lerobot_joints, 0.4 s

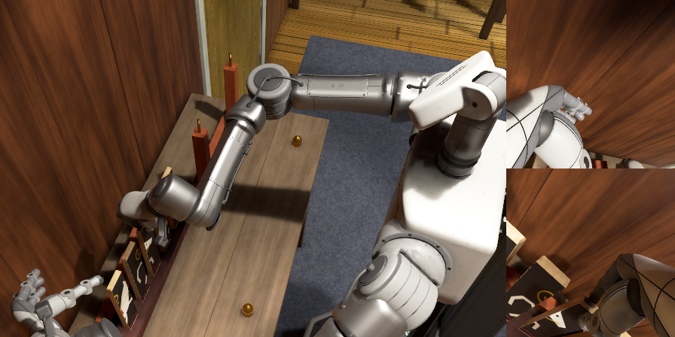R joints 89 8 -85 83 47 -86 86, 663 174 254, 6 -20 -98, 99 13 4, 0, tips 17 38 134, 17 61 135, 7 47 77, -11 44 68. L joints 31 52 27 104 86 -94 71, 619 436 487, 12 -91 -40, -92 -25 29, 104, tips 9 10 133, 25 -112 135, 7 -113 135, -11 -113 131. Torso joints 799. Base. Camera 155 692 1305, 25 -58 -78, -92 -39 0
{"right_j1.pos": 88.5, "right_j2.pos": 8.5, "right_j3.pos": -85.1, "right_j4.pos": 82.6, "right_j5.pos": 47.1, "right_j6.pos": -86.0, "right_j7.pos": 85.7, "right_grip.pos": 0, "right_thumb_x.pos": 16.5, "right_thumb_y.pos": 38.0, "right_thumb_z.pos": 133.8, "right_index_x.pos": 17.3, "right_index_y.pos": 60.9, "right_index_z.pos": 135.3, "right_middle_x.pos": 6.8, "right_middle_y.pos": 47.1, "right_middle_z.pos": 76.7, "right_ring_x.pos": -10.7, "right_ring_y.pos": 43.8, "right_ring_z.pos": 68.5, "left_j1.pos": 30.9, "left_j2.pos": 52.1, "left_j3.pos": 26.7, "left_j4.pos": 104.1, "left_j5.pos": 85.6, "left_j6.pos": -93.6, "left_j7.pos": 70.9, "left_grip.pos": 100, "left_thumb_x.pos": 8.8, "left_thumb_y.pos": 9.9, "left_thumb_z.pos": 133.1, "left_index_x.pos": 24.9, "left_index_y.pos": -112.4, "left_index_z.pos": 134.9, "left_middle_x.pos": 6.5, "left_middle_y.pos": -112.6, "left_middle_z.pos": 135.3, "left_ring_x.pos": -11.3, "left_ring_y.pos": -113.2, "left_ring_z.pos": 131.3, "t1.pos": 798.7, "forward.pos": 0.0, "left.pos": 0.0, "turn_left.pos": 0.0}

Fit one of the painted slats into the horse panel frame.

{"right_j1.pos": 90.4, "right_j2.pos": 9.3, "right_j3.pos": -84.2, "right_j4.pos": 83.5, "right_j5.pos": 49.0, "right_j6.pos": -86.9, "right_j7.pos": 85.3, "right_grip.pos": 0, "right_thumb_x.pos": 21.7, "right_thumb_y.pos": 77.6, "right_thumb_z.pos": 112.0, "right_index_x.pos": 25.5, "right_index_y.pos": 21.5, "right_index_z.pos": 111.3, "right_middle_x.pos": 6.9, "right_middle_y.pos": 47.2, "right_middle_z.pos": 72.1, "right_ring_x.pos": -10.7, "right_ring_y.pos": 44.3, "right_ring_z.pos": 63.5, "left_j1.pos": 30.7, "left_j2.pos": 52.0, "left_j3.pos": 26.7, "left_j4.pos": 104.1, "left_j5.pos": 85.5, "left_j6.pos": -93.6, "left_j7.pos": 70.8, "left_grip.pos": 100, "left_thumb_x.pos": 8.8, "left_thumb_y.pos": 9.9, "left_thumb_z.pos": 133.1, "left_index_x.pos": 24.9, "left_index_y.pos": -112.5, "left_index_z.pos": 134.8, "left_middle_x.pos": 6.5, "left_middle_y.pos": -112.5, "left_middle_z.pos": 135.3, "left_ring_x.pos": -11.3, "left_ring_y.pos": -113.2, "left_ring_z.pos": 131.3, "t1.pos": 799.9, "forward.pos": 0.0, "left.pos": -0.1, "turn_left.pos": 0.0}
